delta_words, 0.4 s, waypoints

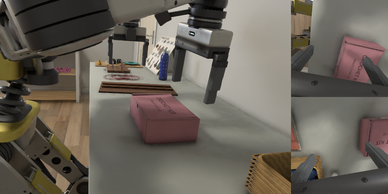R 106 108 448, -3 99 11, -41 -11 90, 110. L -56 119 789, 0 100 0, 97 0 24, 110. Base. Camera 1098, 2 30 95, 100 -8 0

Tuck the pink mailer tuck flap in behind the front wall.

done
